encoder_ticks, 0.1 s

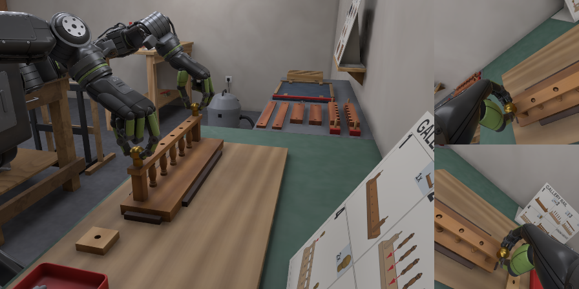R joints 128 38 -114 103 -96 71 -108, 529 -161 1002, 0 1 -100, 99 -12 0, 19, tips 14 29 124, 24 63 125, 6 63 125, -10 40 60, -21 40 54. L joints 110 41 -92 95 76 -78 55, 566 178 1003, 0 1 -100, -100 0 0, 18, tips 16 -30 124, 24 -63 125, 7 -63 125, -9 -40 60, -21 -39 54. Torso joints 299. Base. Camera 763 -738 1243, -14 92 -36, 99 15 0
3507,2485,752,3225,951,2854,820,19,14,29,124,24,63,125,6,63,125,-10,40,60,-21,40,54,3302,2518,998,3124,2910,1159,2674,18,16,-30,124,24,-63,125,7,-63,125,-9,-40,60,-21,-39,54,299,0,0,2048

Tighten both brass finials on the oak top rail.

3520,2378,723,3170,974,3004,1104,5,16,42,120,23,56,123,6,57,123,-10,41,58,-21,40,53,3253,2562,1058,3082,3034,1257,2327,4,16,-46,119,22,-56,123,6,-56,122,-9,-40,58,-21,-40,52,299,0,0,2048
